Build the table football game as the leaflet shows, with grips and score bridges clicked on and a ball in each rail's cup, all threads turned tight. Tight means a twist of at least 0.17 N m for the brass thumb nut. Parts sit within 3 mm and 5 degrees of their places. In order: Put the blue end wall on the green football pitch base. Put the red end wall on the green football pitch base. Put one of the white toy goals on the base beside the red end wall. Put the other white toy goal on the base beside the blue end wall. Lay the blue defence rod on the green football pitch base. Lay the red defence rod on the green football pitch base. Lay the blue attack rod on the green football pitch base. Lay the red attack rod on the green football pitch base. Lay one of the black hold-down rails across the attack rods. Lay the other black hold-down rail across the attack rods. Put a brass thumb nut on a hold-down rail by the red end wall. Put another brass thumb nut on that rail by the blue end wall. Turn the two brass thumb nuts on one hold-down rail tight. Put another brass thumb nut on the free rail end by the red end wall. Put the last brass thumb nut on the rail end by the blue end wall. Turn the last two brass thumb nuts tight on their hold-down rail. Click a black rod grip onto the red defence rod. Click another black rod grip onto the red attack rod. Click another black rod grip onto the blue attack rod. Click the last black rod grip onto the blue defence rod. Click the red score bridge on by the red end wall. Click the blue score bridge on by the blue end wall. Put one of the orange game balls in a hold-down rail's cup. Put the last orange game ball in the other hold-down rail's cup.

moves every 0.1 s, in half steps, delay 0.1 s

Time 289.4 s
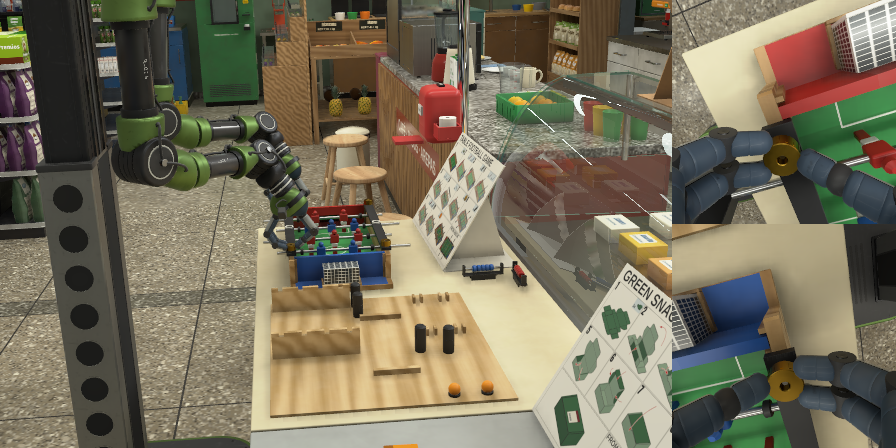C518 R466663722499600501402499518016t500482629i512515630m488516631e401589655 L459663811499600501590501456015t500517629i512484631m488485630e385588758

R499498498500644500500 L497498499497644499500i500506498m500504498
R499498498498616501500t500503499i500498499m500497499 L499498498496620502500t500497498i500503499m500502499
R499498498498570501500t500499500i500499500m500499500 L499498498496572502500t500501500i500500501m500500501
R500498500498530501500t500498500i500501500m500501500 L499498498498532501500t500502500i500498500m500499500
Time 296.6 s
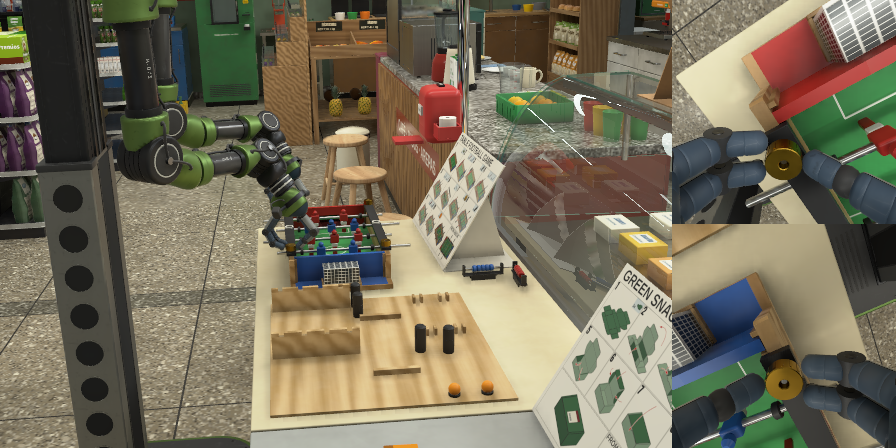C518 R466664722499600499401499514024t500478630i512520630m488520630e401589656 L459664812499600499591501459023t500521629i512481630m488481630e385589759

R500498500503388497500t500503500i500498500m500498500 L500498500504388498500t500498500i500502500m500502500
R503496501503422497500t500505500i500495500m500495500 L500498500503420497500t500496501i500505500m500505500
R502498499504458498500t500505500 L503498501503458497500t500496501
R500498500502484499500t500499500i500495500m500495500 L500498500t500496500i500505500m500505500
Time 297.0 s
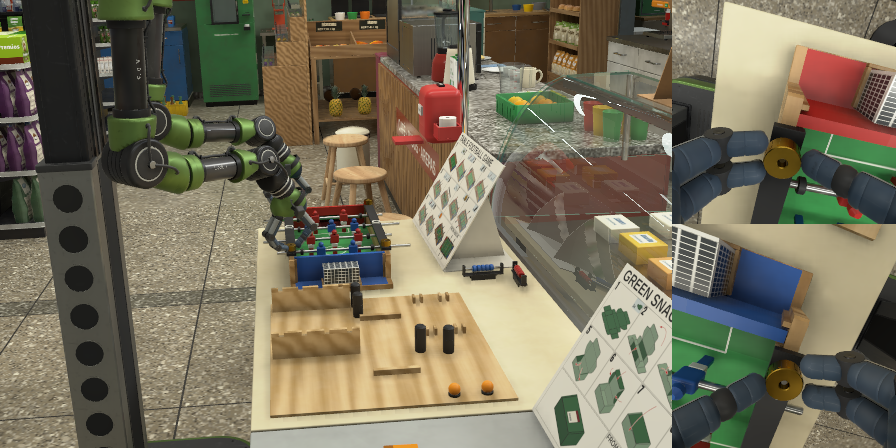C518 R466663722500600499415499448021t500480630i512518630m488518630e396589650 L459664812499600499596501527020t500519629i512482630m488482630e378587754

R498500501502498499500t500501499i500499500m500499500 Lt500499500i500501500m500501500
R497500499500526500500t500504498i500498499m500498499 L497500499500526500500t500497498i500502499m500502499
R500500500500562500500t500508496i500497498m500497498 L499500498500562500500t500495496i500504497m500504497
R500500500500590500500t500508496i500496498 L499500498500592500500t500493496
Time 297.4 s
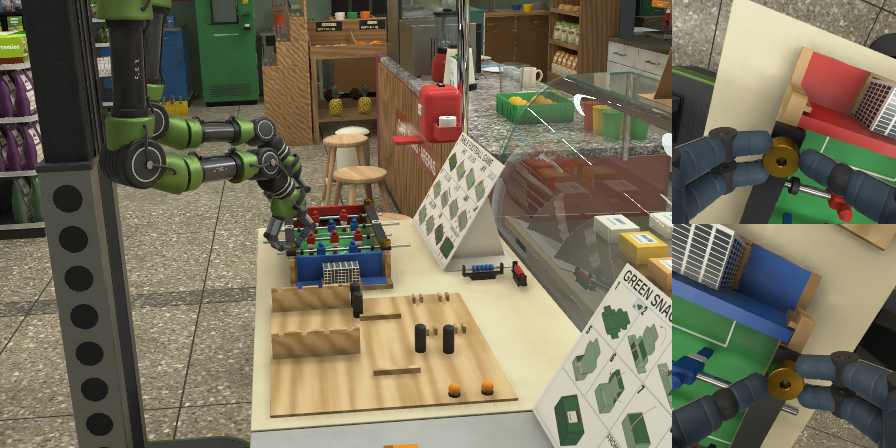C518 R466663722500600500416500446018t500481630i512516631m488516631e396589649 L459663812500600500596500529017t500518630i512484631m488483631e377587754

R499500498500614500500m500496498 L499500498500614500500i500505498m500505498
R499498498500630500500 L499498498499630498500t500495498i500504499m500504499
R499498498499640498500 L499498498499640498500
R497498499499644498500 L499498498499642498500t500494497i500505498m500504498
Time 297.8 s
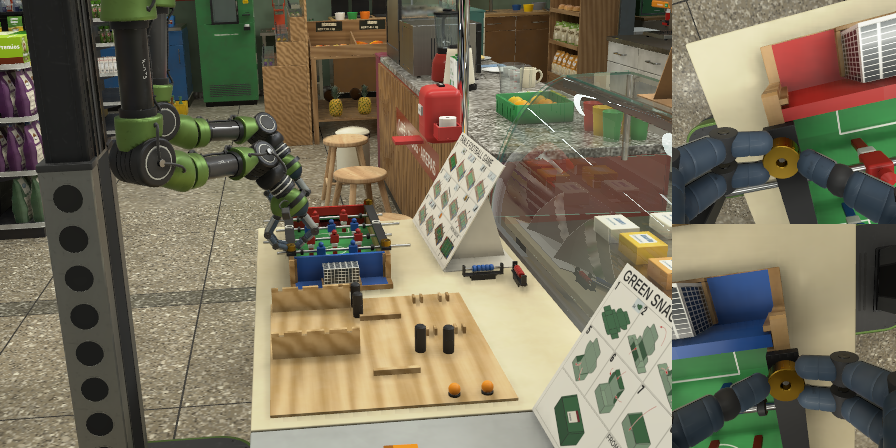C518 R467664722499600501400499507017t500482629i512516630m488516630e400589654 L459664812499600501594501466016t500517629i512484630m488484630e384588758

R497498499497644499500 L497498499497644499500
R497498499498636501500t500505498i500497499m500497499 L497498499498636501500t500495498i500504499m500503499
R499498498498596501500t500502500i500499500m500499500 L497498499498594501500t500498500i500501500m500501500
R499498498498550501500t500499500i500501500m500501500 L498498501498548501500t500501500i500499500m500499500
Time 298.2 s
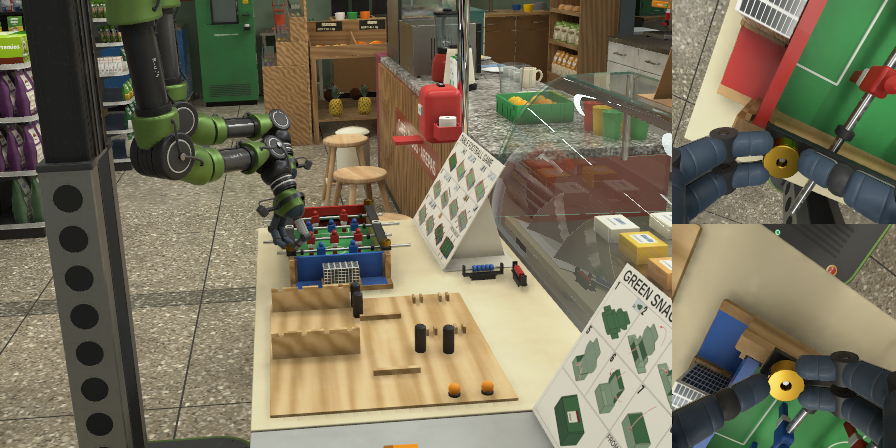C518 R466664722500600501441499581017t500482629i512516630m488516630e408589666 L459664811501600501534501406016t500517629i512484630m488484630e393589767

Rt500498500i500502500m500502500 Lt500502500i500497500m500498500
R497498499498496501500t500497500i500503500m500503500 L498498501501498502500t500503500i500496500m500496500
R498500501498452501500 L497500499501454502500t500502499m500497500
R498500501500406500500i500502500m500502500 L499500498500406500500
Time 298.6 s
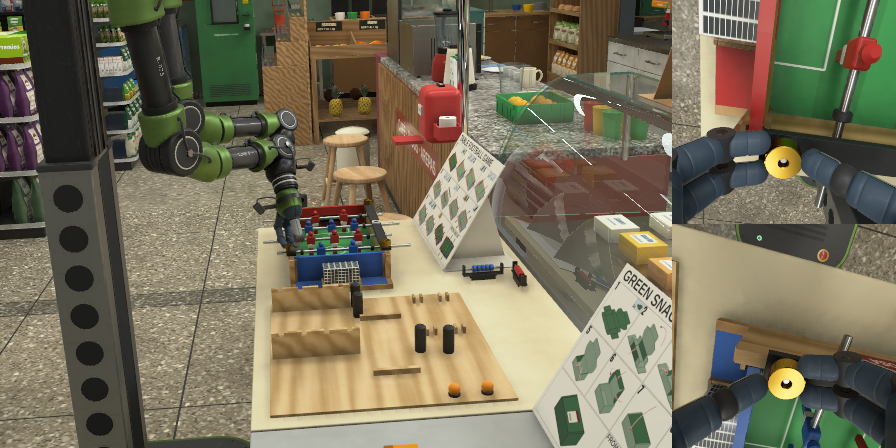C518 R467663722501600501459500591021t500480630i512518631m488518631e410588669 L459664812501600500514500401021t500520630i512482631m488482630e396589770

R497500499500372500500 L499498498500370500500
R497498497500360500500m500501500 L498496496500358500500
R498498496501356497500 L498496496499356498500
R498498496501358497500 L498498496501358497500t500500501
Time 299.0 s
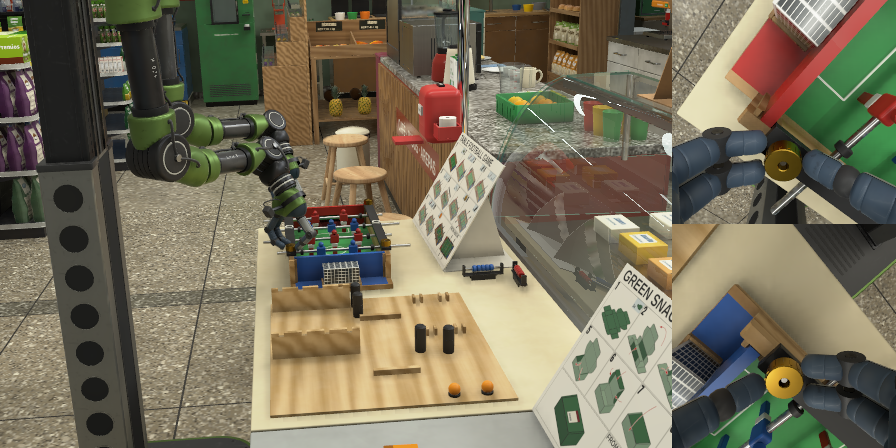C518 R467664722499600500411499546024t500479630i512520631m488520631e404589660 L459664812499600500573501432024t500521629i512480631m488480631e389589762

R499498498501370497500 L500498500501370497500m500499500
R500498500501382497500 L500498500504382498500
R501498502504404498500t500505500i500495500m500495500 L501498502503404497500t500495500i500505500m500505500
R503498501504438498500 L501498502503438497500m500505500
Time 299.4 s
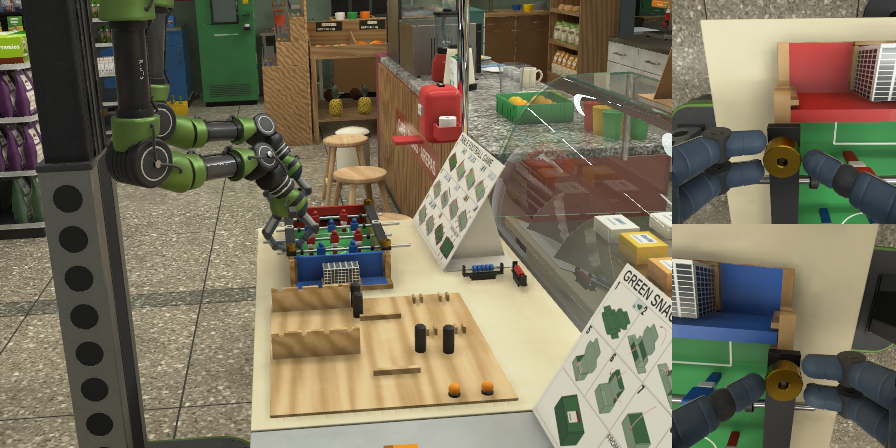C518 R466664722499600499406499466024t500479630i512520631m488520631e398589651 L459664812498600499600502507024t500521630i512480631m488480631e380588755

Rt500505500i500495500m500495500 L500498500t500495500i500505500m500505500
Rt500499500i500499500m500495500 Lt500499500i500501500m500501500
R499500498502498499500t500502499i500498499m500499499 Lt500497498i500502499m500502499
Rt500505497i500496498m500497498 Lt500495496i500504497m500504497
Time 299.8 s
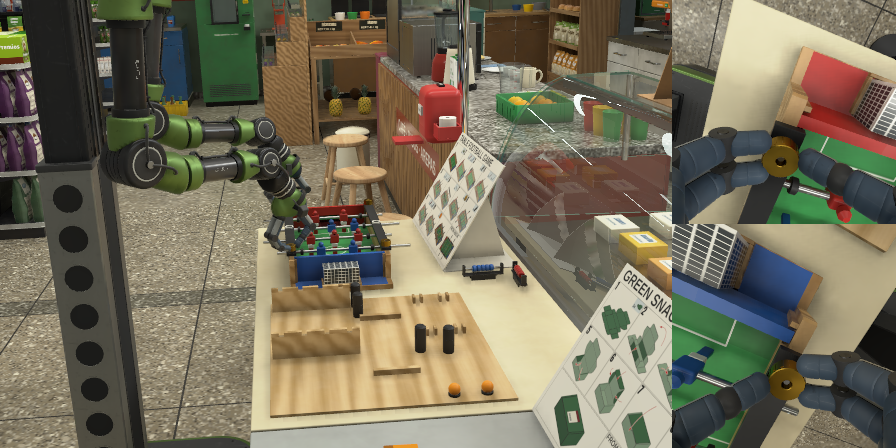C518 R467663722500600500419500442018t500482630i512517631m488516631e396589650 L459663812500600500594500533017t500518630i512483631m488483631e377587754

R500500500t500507497 Lt500493496i500505497m500505497
Rt500505497
R499498498500502500500i500496498
R497500499500528500500 L497498499500528500500
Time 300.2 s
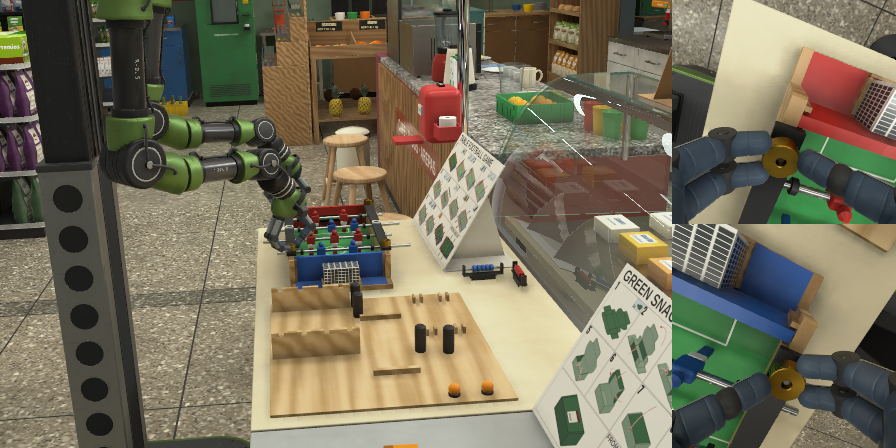C518 R467664722500600500419500442017t500483630i512517631m488516631e395589650 L459664812500600500594500533016t500517629i512483631m488483630e377587754

R497500499500562500500 L499498498500562500500
R499498498500592500500 L499498498500592500500
R499498498500614500500 L499498498500614500500
R498498496499630498500t500506497i500495498m500496498 L497498499499630498500
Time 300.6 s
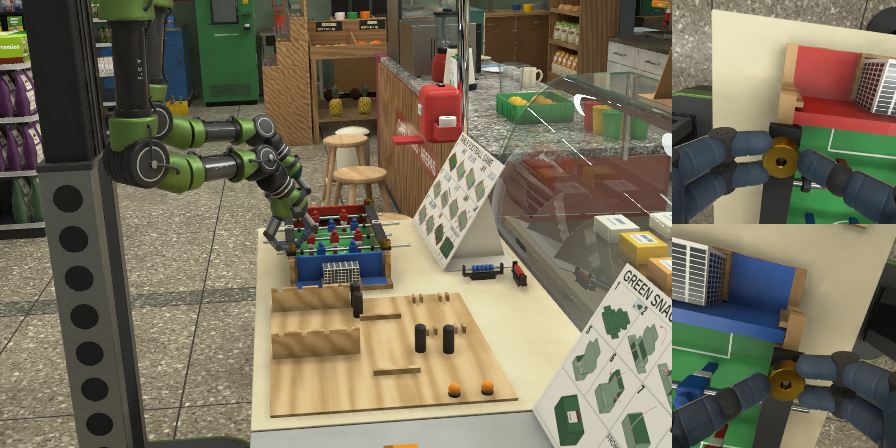C518 R467664722499600500405499469017t500483629i512517631m488516631e397589651 L459664812499600500600501504016t500517629i512483631m488484630e380587755

R497498499499640498500 L497498499499640498500
R497498499499644498500 L497498499497642499500
R497498499500644500500 L497498499497644499500
R497498499498634501500t500505497i500496498 L497498499497636499500t500495498m500503499
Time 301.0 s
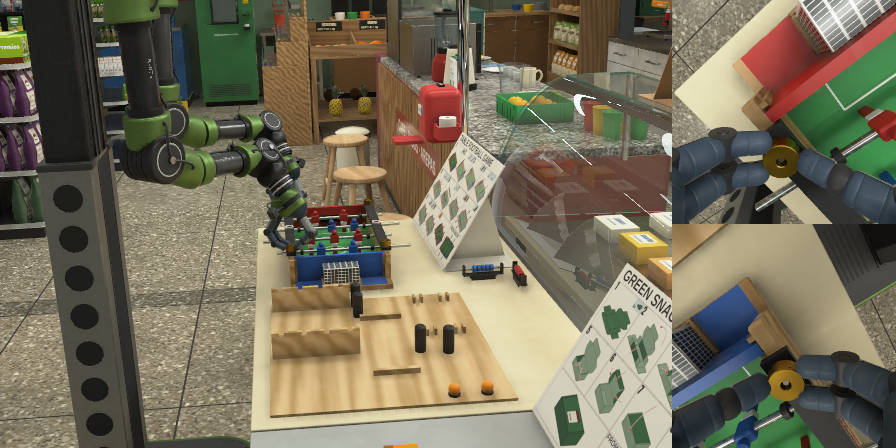C518 R467664722500600501413499549016t500483629i512517631m488516631e404589660 L459664811500600501570501429016t500517629i512483631m488484630e389589762

R497498499498594501500t500502499i500499499m500499499 L497498499498596501500t500498499i500501499m500501499
R497498499498548501500t500499500i500501500m500501500 Lt500501500i500499500m500499500
Rt500498500i500502500m500502500 L497498499499516503500t500502500i500498500m500498500
R497498499500496500500t500497500i500504500m500504500 L497498499499496503500t500503500i500497500m500497500
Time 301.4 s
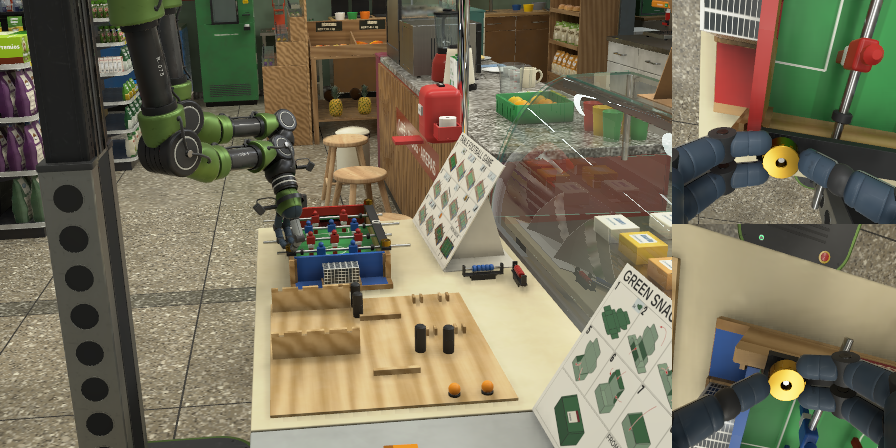C518 R467664722501600500459500591018t500482629i512517631m488516631e410588668 L459664811501600500515500401017t500518629i512483630m488483630e395589769

R498498501500454500500t500497500i500503500 L497498499500454500500i500497500
R498500501500406500500 L498498501500404500500
R500500500500372500500t500499500 L498498501500372500500
R498498496500360500500 L497498499500360500500
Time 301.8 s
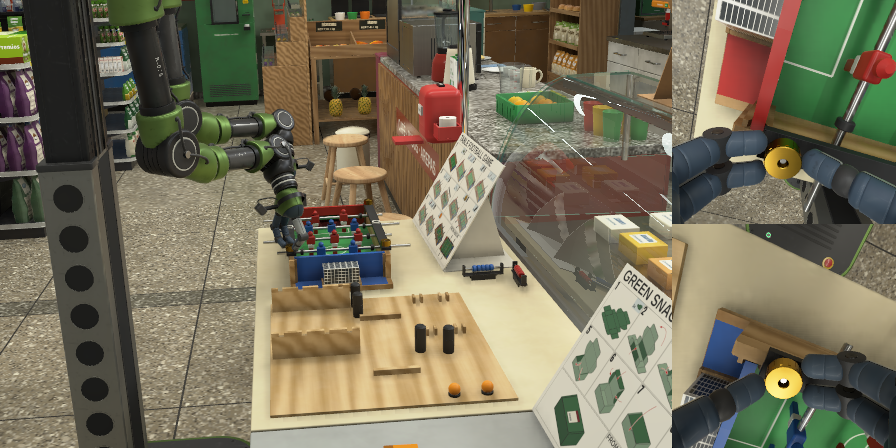C518 R467664722500600501438499579024t500479630i512520631m488520631e408589666 L459664812500600500538500407023t500521630i512480631m488481630e393589767

R498498496499356498500 L498498496502356499500
R499498498501358497500 L498498496501358497500
R500498500503368497500 L499496498501370497500
R500498500504382498500 L500498500503382497500
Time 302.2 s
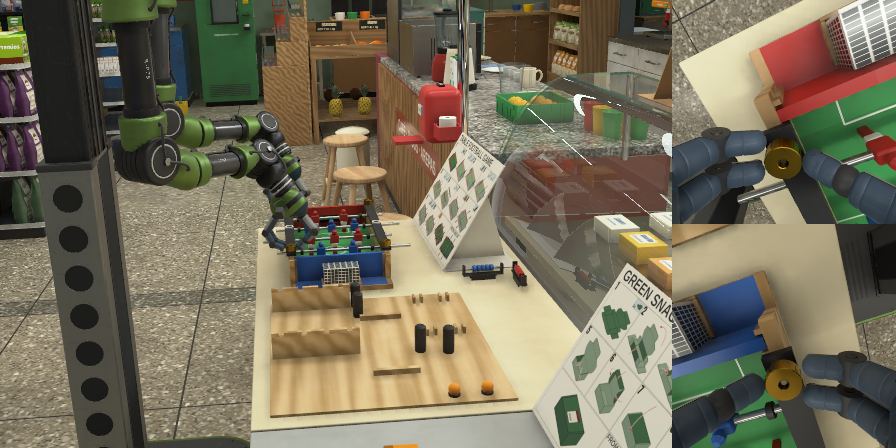C518 R466664722499600499400499504025t500478630i512521631m488520631e401589655 L459664812498600500595502469024t500521630i512480631m488480630e384588758

R500498500503404497500t500505500i500495500m500495500 L501498502503404497500t500495500i500505500m500505500
R503498501503440497500 L503498501503440497500
R500498500504472498500t500505500i500495500m500495500 L500498500t500495500i500505500
Rt500499500i500495500m500495500 L499498498502490499500t500501500i500505500m500499500
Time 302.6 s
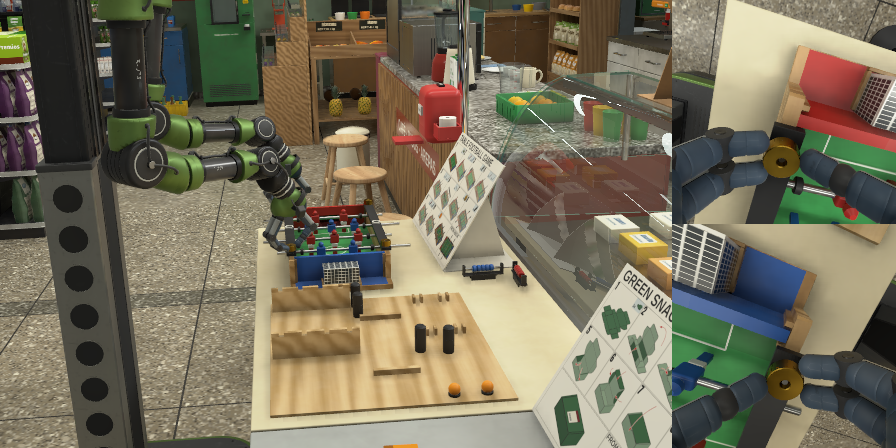C518 R467664722500600499416500445019t500481630i512518631m488517631e396589650 L459664812500600499596500530018t500518630i512483631m488483631e377587754

R497500499500510500500t500501499i500499499m500499499 L497500499500510500500t500498498i500501499m500502499
R499500498500544500500t500504497i500498498m500498498 L497500499500544500500t500495497i500502498m500504498
R500500500500576500500t500507497i500497498m500497498 L500500500500576500500t500493497i500502498
R500498500500604500500t500506498m500498499 L499500498500602500500t500495498m500502499
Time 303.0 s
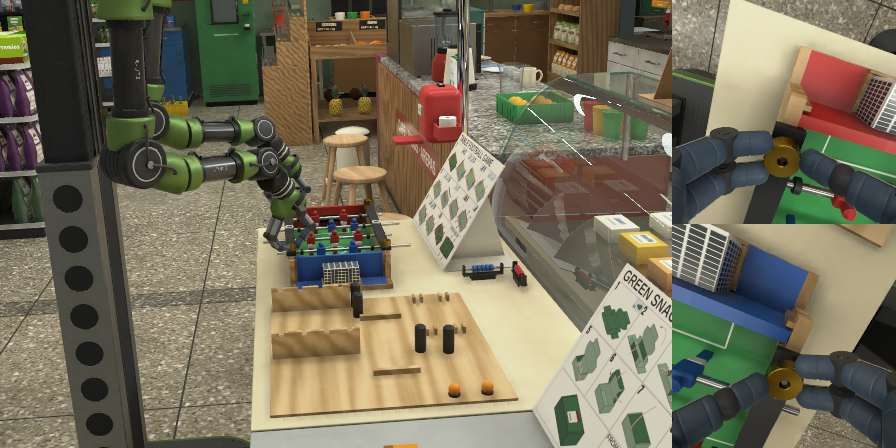C518 R466664722500600500414500450017t500482630i512516631m488515630e396589650 L459664812500600500597500525017t500519630i512484631m488484630e378587754

R500498500500622500500t500505498 L499498498500622500500t500495497i500503499m500503499
R499498498499636498500m500497498 L499498498499636498500t500494497
R499498498499642498500t500506497i500496498m500496498 L497498499499644498500m500504499
R497498499497644499500 L497498499497644499500i500504498m500504498
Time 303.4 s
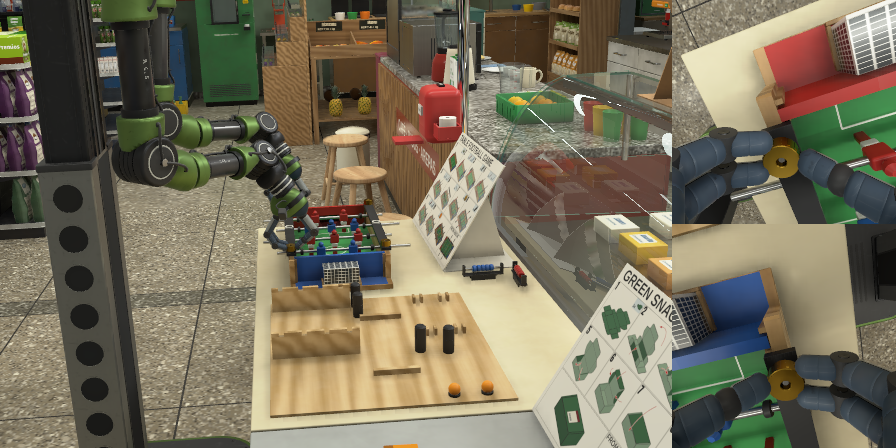C518 R467664722499600501402499518016t500483629i512516631m488516630e401589655 L459664812499600501590501456017t500518629i512484630m488483630e385589759

R497498499498644501500 L497498499498644501500t500493497
R497498499498618501500t500503498i500498499m500498499 L497498499498618501500t500497498i500502499m500502499
R499498498498572501500t500499500i500500501m500501500 L497498499498572501500t500500499i500500501m500500501
Rt500498500i500501500m500502500 L497498499498530501500t500502500i500498500m500499500
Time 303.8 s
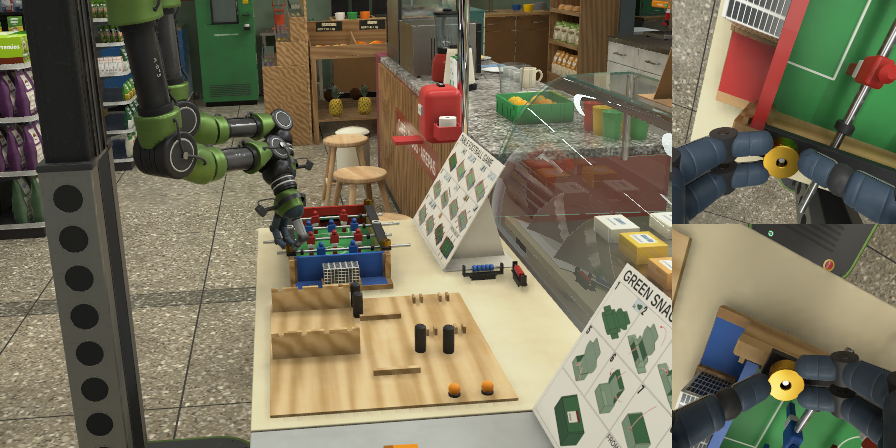C518 R467664722500600501448499586016t500483629i512516631m488515630e409589667 L459664811500600501526501403016t500518629i512484630m488483630e394589768

R498498501498508501500t500497500i500503500m500503500 Lt500503500i500497500m500497500
R498498501498476501500t500497500i500504500m500503500 L497498499498476501500i500497500m500497500
R498500501500428500500 L498500501500428500500
R499500498500386500500m500502500 L498500501500386500500
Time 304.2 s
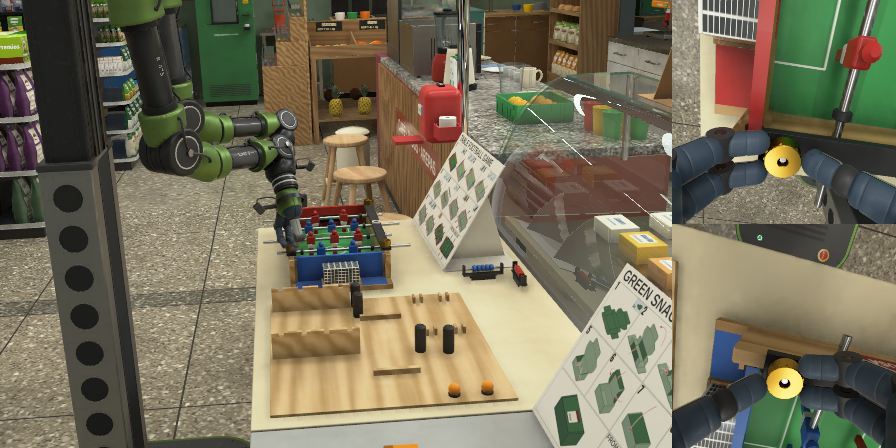C518 R467663722501600500457500590022t500480629i512519631m488518630e410588669 L459664812500600500517500401022t500521629i512482631m488481630e396589770

R498500496500364500500 L499498498500364500500i500499500m500499500
R497498497500358500500 L498496496500358500500i500499500
R497498497500356500500 L498496496502356499500
R499498498501362497500 L499496498501362497500
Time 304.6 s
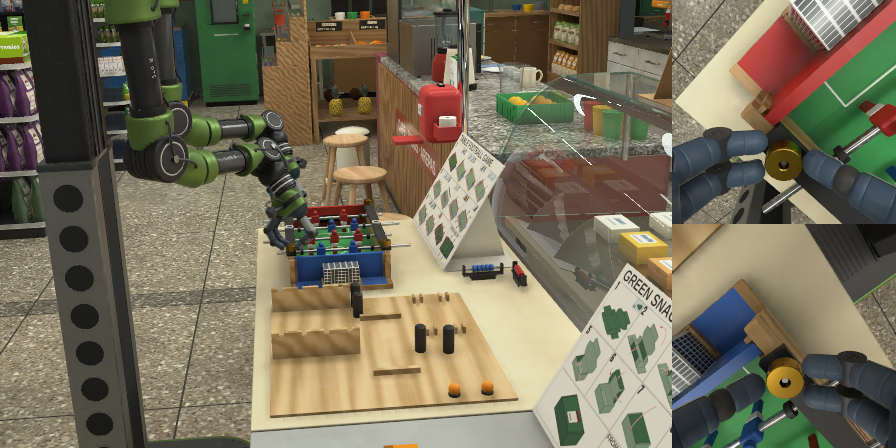C518 R467664722499600500407499536025t500479629i512521631m488520631e403589659 L459664812499600500580501440024t500521629i512480631m488480631e388589761

R500498500503374497500 L500498500503376497500
R500498500503388497500t500502500i500497499m500498500 L500498500503388497500t500498500i500503500m500503500
R500498500503422497500t500505500i500494499m500495500 L500498500503422497500t500495500i500505500m500505500
R502498499504458498500 L503498501503458497500i500505500m500505500
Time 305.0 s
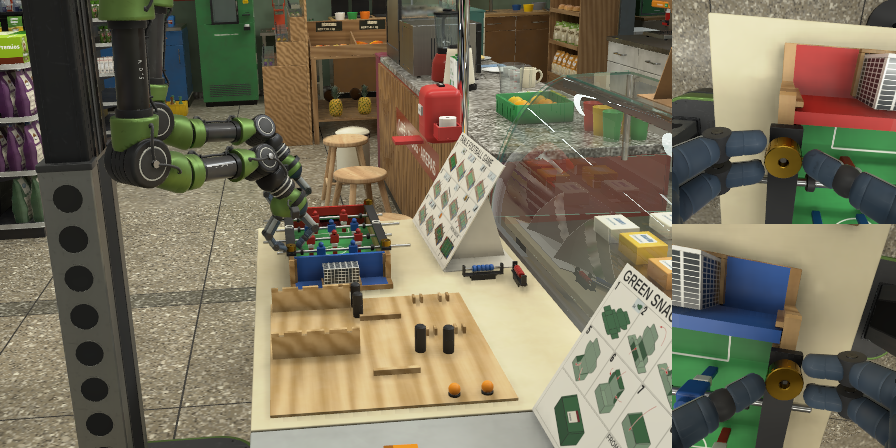C518 R466664722499600499409499458024t500479629i512520631m488520630e397589651 L459664812499600499599501515023t500521629i512480631m488480631e379587755

Rt500505500i500495500m500495500 L500498500t500500501i500505500m500505500
R500498500502498499500t500501500i500500501m500499500 Lt500499499i500501499m500501499
R497500499500526500500t500502498i500498499m500498499 L498500501500526500500t500497498i500502498m500503498
R499500498500562500500t500504497i500497498m500496498 L500500500500562500500t500493497i500503498m500504498
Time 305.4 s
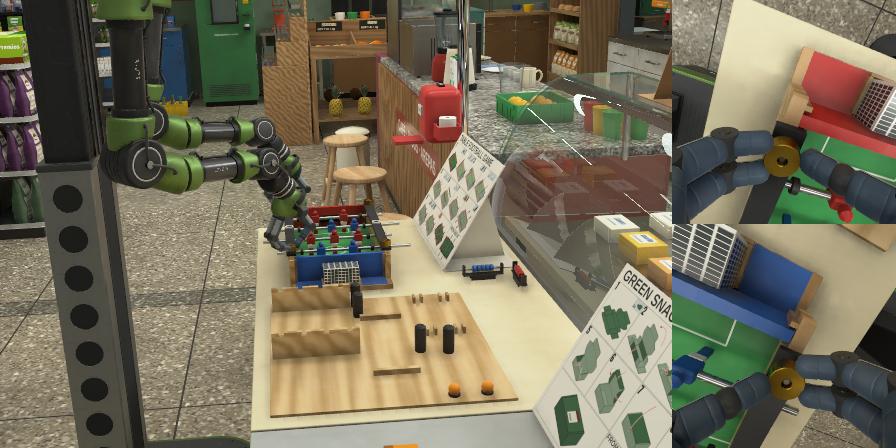C518 R467663722500600500418500442017t500483630i512516631m488517631e396589650 L459664812500600500594500533018t500519630i512484631m488483631e377587754

R499500498500590500500t500505497m500497498 L499500498500590500500t500493496i500504498m500505498
R499500498500614500500t500506497i500497498m500497498 L499498498500614500500
R499500498500630500500 L499498498500630500500
R499498498499640498500m500496498 L499498498499640498500
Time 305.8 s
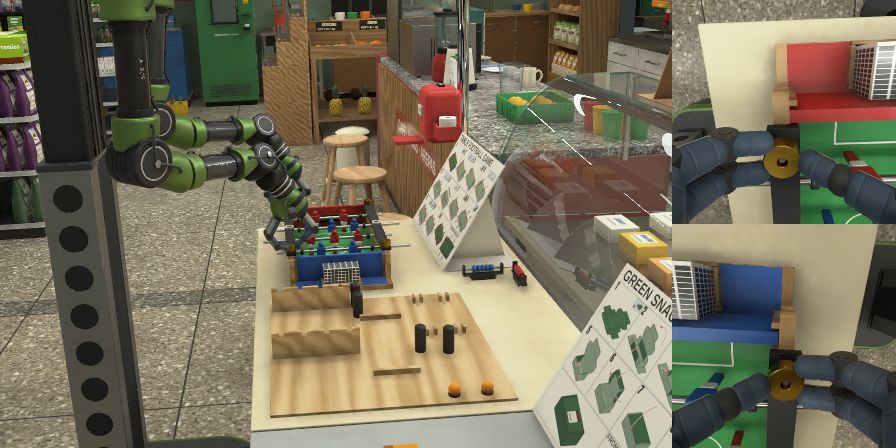C518 R467664722499600500401499486016t500483629i512516630m488516630e399589652 L459664812499600500599501486016t500518629i512485630m488484631e381588756

R499498498499642498500t500506497i500496498 L499498498497642499500t500494497
R499498498499644498500m500495498 L497498499497644499500
R497498499500636500500t500505498i500496499m500496499 L497498499498636501500t500495498i500503499m500504499
R499498498498596501500t500501500i500499500m500499500 L497498499498596501500t500498500i500501500m500501500
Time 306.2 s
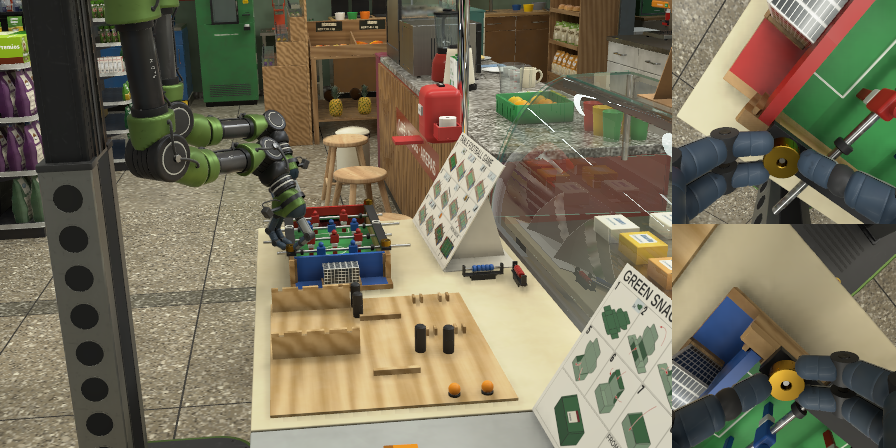C518 R467664722500600501426499567016t500483629i512516630m488516630e406589663 L459664812500600501553501415016t500518629i512485630m488484631e391589765

R500498500498548501500t500499500i500501500m500501500 L497498499498548501500t500501500i500499500m500499500
R498498501498516501500t500498500i500502500m500502500 L497498499498516501500t500502500i500497500m500498500
R498500501501496502500t500497500i500503500m500503500 L497498499499496503500t500503499i500497500m500497500
R498500501501452502500 L499498498501454502500i500497500
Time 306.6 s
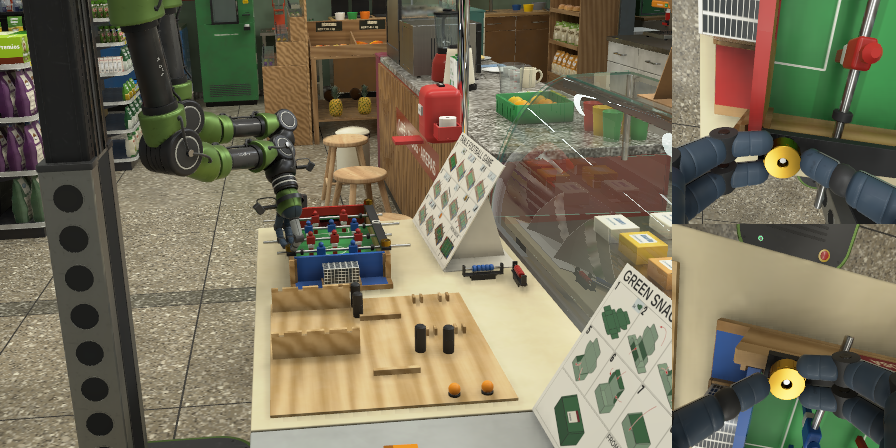C518 R467664722501600500460500592018t500482629i512517631m488517631e411588669 L459664812501600500514500401019t500520630i512484631m488483631e396589770

R500500500500404500500 L500500500500406500500m500498500
R497498499500372500500t500499500m500501500 L497500499500372500500i500498500
R497498497502360499500 L497498497500358500500t500500501m500499500
R497498497502356499500i500501500m500501500 L498496496502356499500
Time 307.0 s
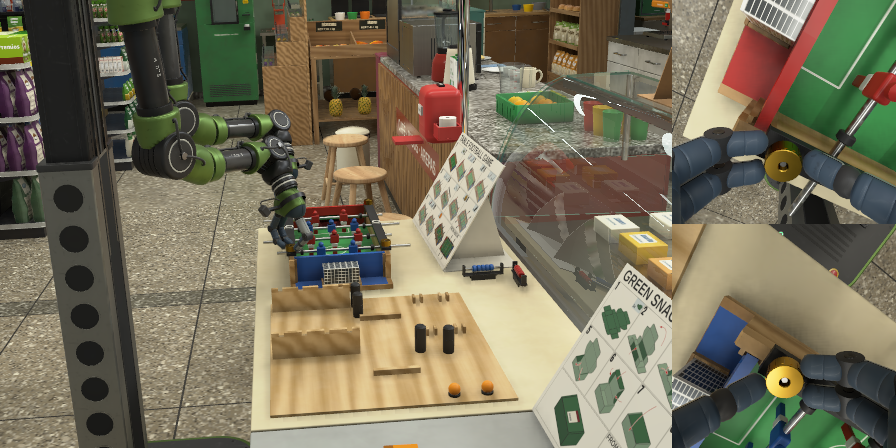C518 R467664722499600500423499564023t500479630i512520631m488519631e407589663 L459664812499600500556501417024t500522629i512481631m488480631e391589765

R499500498501358497500t500499500 L499496498501358497500
R502498499503370497500 L500498500501370497500
R500498500503384497500 L500498500503384497500
R501498502503404497500t500505500i500495500m500495500 L500498500503404497500t500495500i500505500m500505500
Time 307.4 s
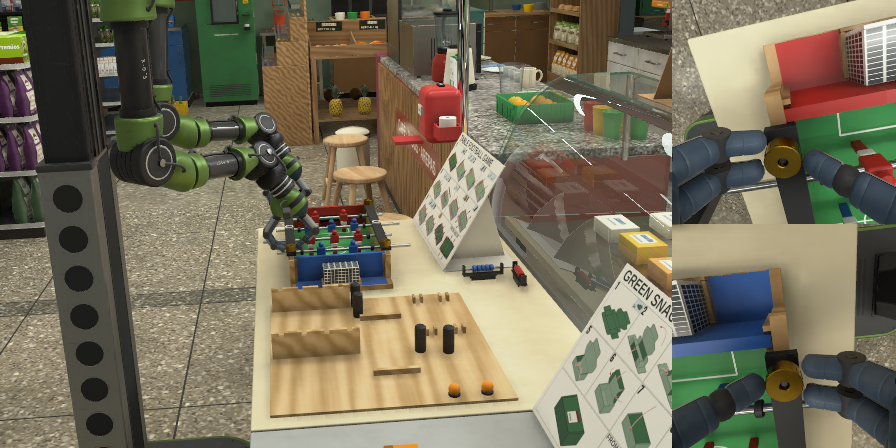C518 R466664722499600499401498484025t500479630i512520631m488520631e399589653 L459664812498600499599501489024t500522630i512480631m488480631e382588756

R501498502503438497500 L502498499503438497500
R500498500504470498500t500505500i500495500m500495500 L500498500501470497500t500495500i500505500m500505500
Rt500500499i500495500m500499500 L500498500502490499500t500500499i500505500m500500499
Rt500502498i500499499m500498498 Lt500498499i500501499m500502499
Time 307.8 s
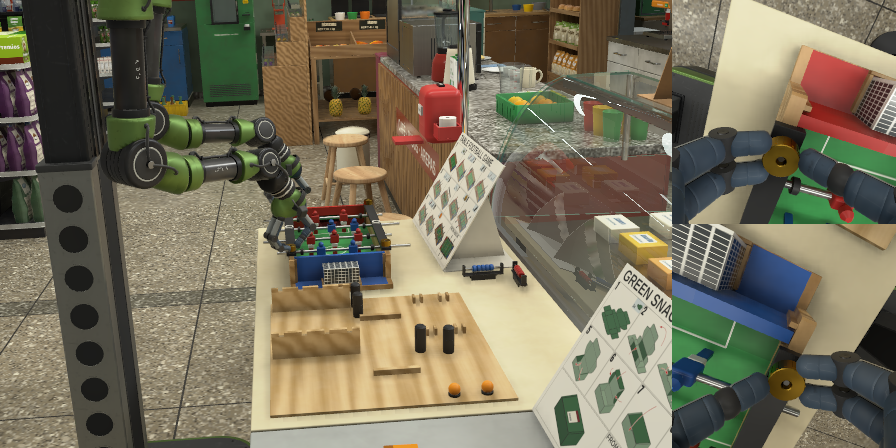C518 R467664722500600500418500443018t500482630i512517631m488517631e396589650 L459664812500600499595500533017t500518630i512484631m488483631e377587754

Rt500505497i500498498m500496498 Lt500495497i500502498m500504498
R500500500500500500500t500507496i500496497m500495497 Li500503498
Rt500507497
R500498500500510500500 L500498500500510500500
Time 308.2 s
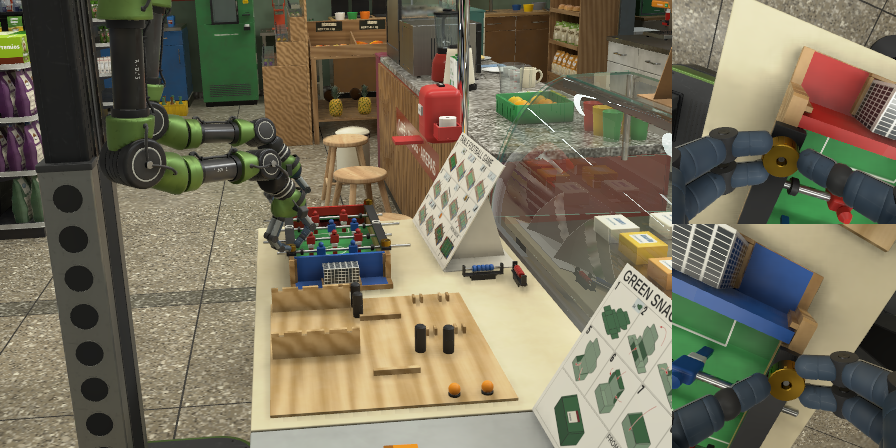C518 R467664722500600500419500442017t500483629i512516631m488517631e396589650 L459664812500600500594500534016t500517629i512484631m488483631e377587754

R499498498500542500500 L499498498500542500500m500505498
R499498498500574500500m500494497 L499498498500574500500i500504498
R497498499500600500500t500505498m500495498 L499498498500602500500t500495498
R497498499500620500500t500504498i500497498 L497498499499620498500i500504498
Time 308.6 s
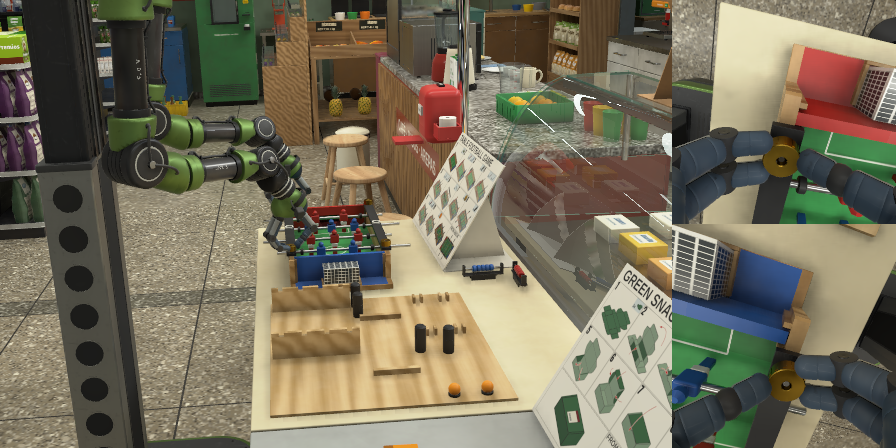C518 R467664722499600500408499460016t500483629i512516630m488517631e397589650 L459664812499600500599501513016t500517629i512484631m488483631e379587754

R497498499499634498500t500505498 L497498499499634498500t500494497i500505498m500505498
R499498498499642498500t500506497i500496498 L497498499499642498500
R497498499499644498500m500494497 L497498499497644499500
R497498499498644501500 L497498499498644501500
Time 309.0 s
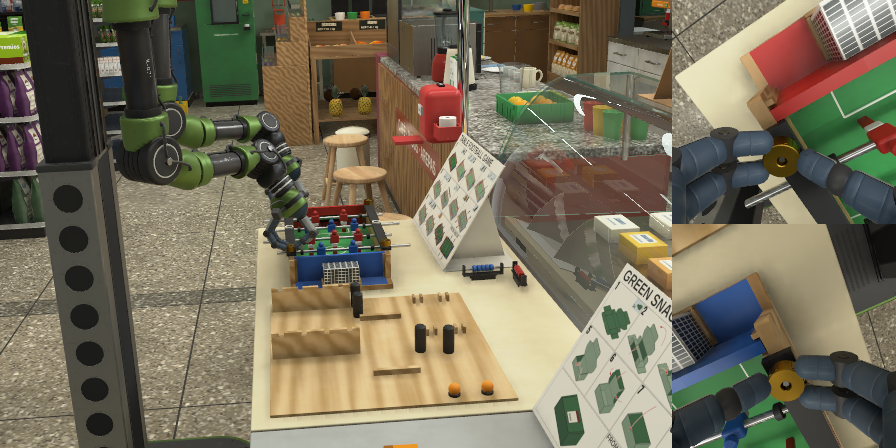C518 R467664722500600501407499537016t500483629i512516630m488517631e403589658 L459664811500600501579501439016t500517629i512484631m488483631e387589761

R497498499498622501500t500503499i500498499m500497499 L497498499498622501500t500497499i500503499m500503499
R498498501498576501500t500501500i500499500m500499500 L497498499498576501500t500499500i500501500m500501500
R498498501498534501500t500499500i500502500m500502500 L497498499498534501500t500501500i500498500m500499500
Rt500497500i500503500m500503500 Lt500503500i500497500m500497500
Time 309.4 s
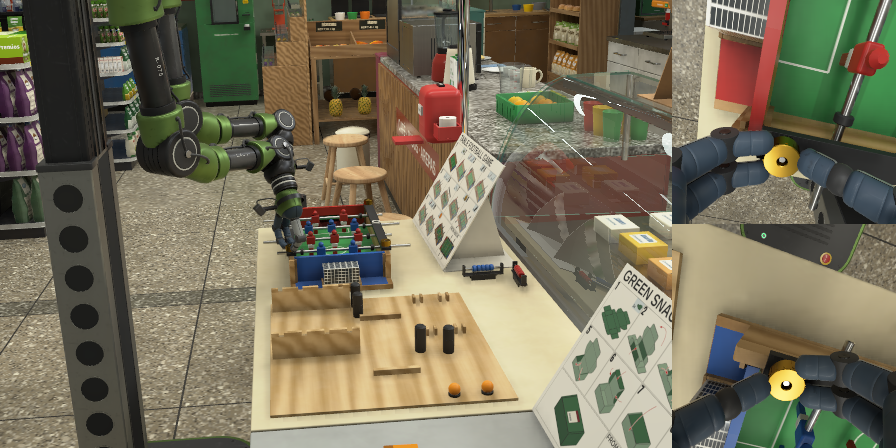C518 R467664722501600501456500590017t500483630i512516631m488517631e410588668 L459664811501600500517500402016t500518630i512484631m488483631e395589769

R497500499499480503500t500497500i500504500m500504500 L498500501501480502500t500503500i500496500m500496500
R497500499501432502500 L498500501501432502500
R500500500500390500500 L498498501501390502500i500497500
R497498499500366500500 L499496498500366500500
